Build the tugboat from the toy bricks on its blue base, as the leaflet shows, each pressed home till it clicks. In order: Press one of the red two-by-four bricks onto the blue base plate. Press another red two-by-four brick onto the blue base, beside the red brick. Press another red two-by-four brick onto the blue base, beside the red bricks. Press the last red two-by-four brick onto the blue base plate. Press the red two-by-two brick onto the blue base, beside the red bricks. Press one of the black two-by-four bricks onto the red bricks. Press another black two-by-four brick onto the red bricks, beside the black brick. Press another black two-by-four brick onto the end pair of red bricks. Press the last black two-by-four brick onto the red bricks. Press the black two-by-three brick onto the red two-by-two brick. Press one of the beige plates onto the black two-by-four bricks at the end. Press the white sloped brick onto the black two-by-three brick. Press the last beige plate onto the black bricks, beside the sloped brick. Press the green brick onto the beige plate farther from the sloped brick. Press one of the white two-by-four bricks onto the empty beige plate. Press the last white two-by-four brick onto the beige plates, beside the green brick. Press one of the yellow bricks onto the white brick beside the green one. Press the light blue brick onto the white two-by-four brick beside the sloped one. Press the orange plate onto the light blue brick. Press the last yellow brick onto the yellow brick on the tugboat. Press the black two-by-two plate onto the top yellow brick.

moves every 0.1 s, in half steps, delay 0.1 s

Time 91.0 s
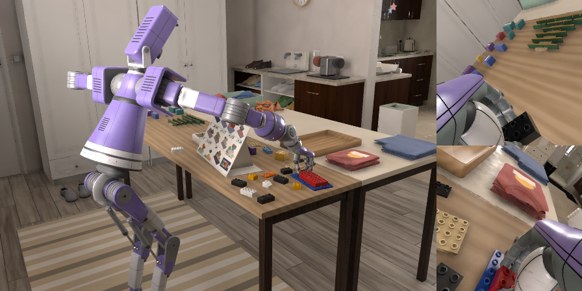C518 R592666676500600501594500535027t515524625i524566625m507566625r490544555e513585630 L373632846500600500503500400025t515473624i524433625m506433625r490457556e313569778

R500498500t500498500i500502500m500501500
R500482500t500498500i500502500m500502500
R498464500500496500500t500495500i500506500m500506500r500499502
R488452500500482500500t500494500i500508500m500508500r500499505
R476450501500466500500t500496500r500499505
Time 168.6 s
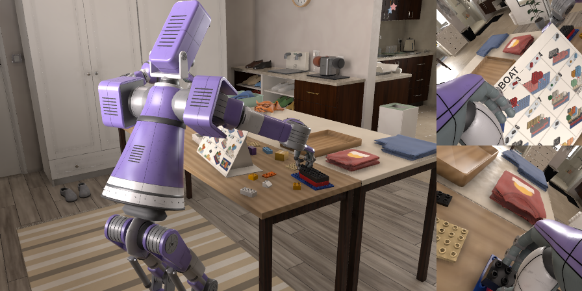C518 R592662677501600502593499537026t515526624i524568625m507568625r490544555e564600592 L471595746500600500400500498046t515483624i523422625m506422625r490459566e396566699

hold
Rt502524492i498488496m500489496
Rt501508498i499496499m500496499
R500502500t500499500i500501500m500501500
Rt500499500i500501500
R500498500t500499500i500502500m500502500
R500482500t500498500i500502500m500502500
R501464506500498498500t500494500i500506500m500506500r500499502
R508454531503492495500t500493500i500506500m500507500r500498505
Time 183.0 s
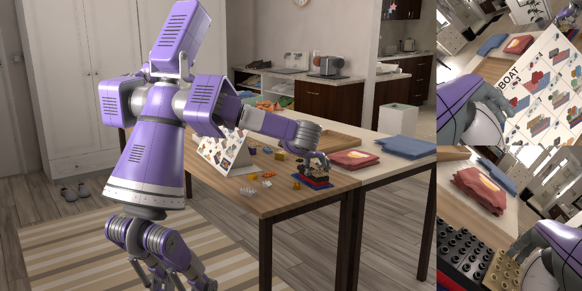C518 R601660650524597499590478538058t516515607i521589627m503589625r490540566e568593569 L471595746500600500400500498046t515483624i523422625m506422625r490459566e396566699

hold
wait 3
Ri500506500m500511500
Rm500516499
Ri500507499m500516499
R502500500m500503500
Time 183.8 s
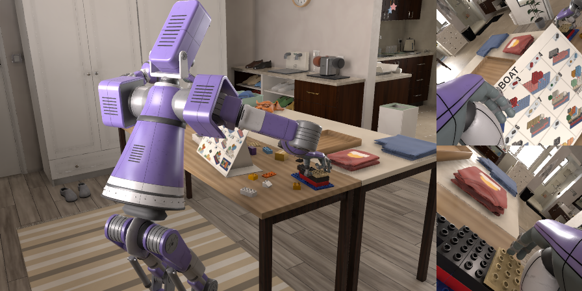C518 R601660650524597499590478538068t516516607i521595627m503604625r490540566e568594569 L471595746500600500400500498046t515483624i523422625m506422625r490459566e396566699

Ri500501500m500494500
hold
Ri500498500m500495500
Ri500499500
hold
hold
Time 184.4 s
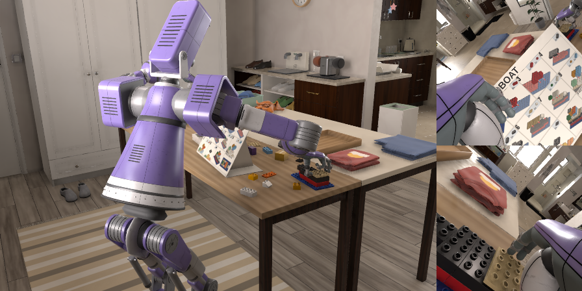C518 R601660650524597499590478538065t516516607i521596626m503597625r490540566e568594569 L471595746500600500400500498046t515483624i523422625m506422625r490459566e396566699

R500490500
R500480500
R500472500t500499500
R500470500
R498472500500500508500i500501499m501500500
R496480499498500519500
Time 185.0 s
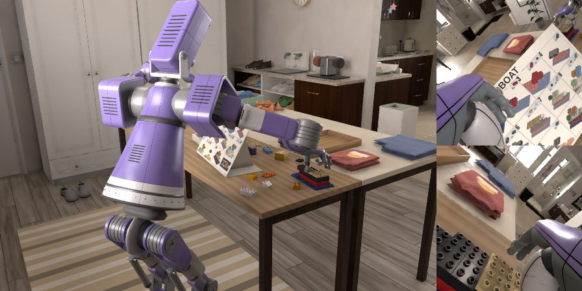C518 R601654650524597499590478538066t516516607i521596626m503597625r490540566e569591567 L471595746500600500400500498046t515483624i523422625m506422625r490459566e396566699

R493490495497502525500
R491494494498502529500
R489498494496502531500
R487500497496502529500
R485502497497502525500
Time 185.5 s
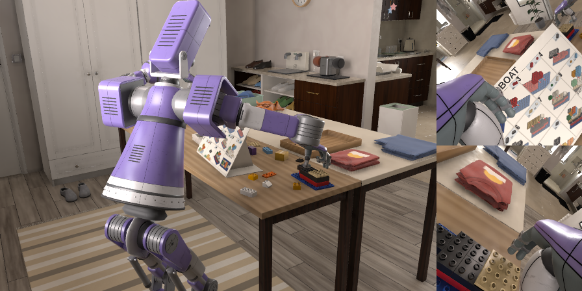C518 R598652649499600496593502537066t516516607i521597625m504597625r490540566e569588567 L471595746500600500400500498046t515483624i523422625m506422625r490459566e396566699

R487508497500500518500
R493518495504500511500
R499528496509502506500
R501534496511502506500i499500500m500501500
R501540494509502506500m500502501
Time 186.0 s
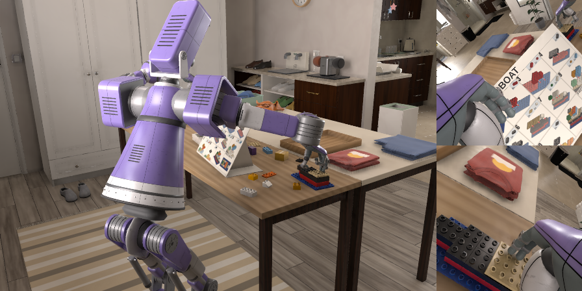C518 R595655648488599502592510537066t516516607i521597625m504596625r490540566e569588564 L471595746500600500400500498046t515483624i523422625m506422625r490459566e396566699

R497540496490500502500m500504501
R496536499473498499500i501500501m500506501
R498526498i501499501m500508501
R499518494489500508500i502498501m500509500
R498510492496500511500i503499501m500510499
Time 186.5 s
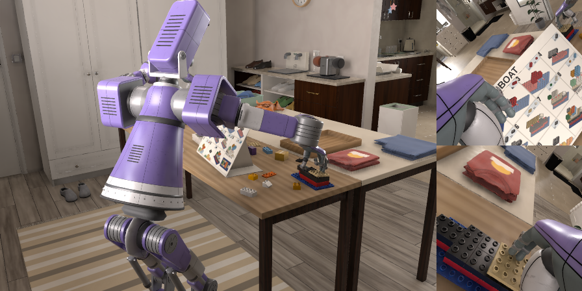C518 R595655649493600497593507537066t516516607i520597626m504596626r490540566e569589567 L471595746500600500400500498046t515483624i523422625m506422625r490459566e396566699

R496502493i504498501
R497490496i503496501m498509498e504486501
R497480496i501496500m497506498
R482480491i498500499m498499499
R464488485i497501499m500494501
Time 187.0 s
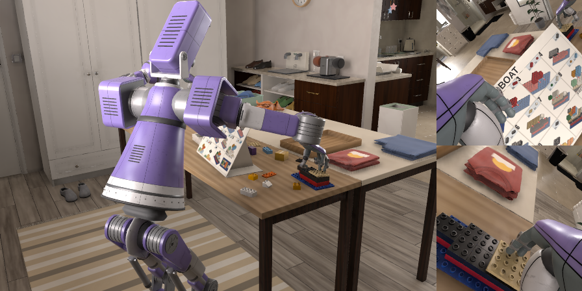C518 R594652648489599496592511537069t516516607i524595626m503605624r490540566e570586565 L471595746500600500400500498046t515483624i523422625m506422625r490459566e396566699

R458502484i498501500m501493501
R465510487i499501500
R480522492505500503500
R495534495509502504500m501499501
R499538496511502506500
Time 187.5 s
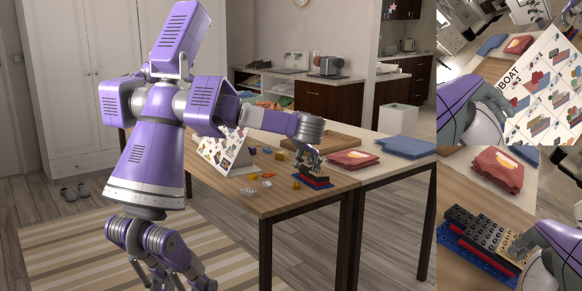C518 R586654645488599499592511537066t516516607i521597625m503597624r490540566e569586561 L471595746500600500400500498046t515483624i523422625m506422625r490459566e396566699

R497542495509500506500m502501503
R496540499493498504500m503500503
R492536502476496501500m503499503
R490526502m502499503
R491516498492498512500
